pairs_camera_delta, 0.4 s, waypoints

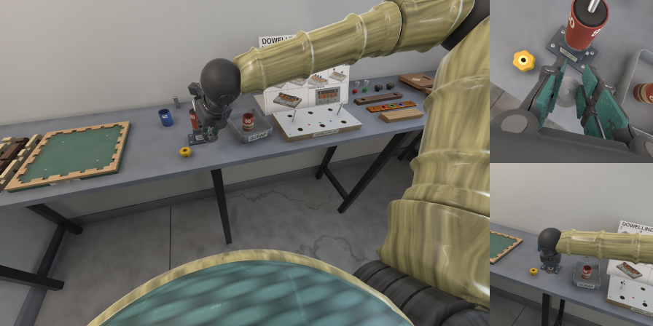R -118 -112 585, -31 23 92, 83 -42 38, 25. Camera 454, 0 -68 -74

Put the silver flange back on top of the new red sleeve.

position x=-30 y=-100 z=-50 grip=-4
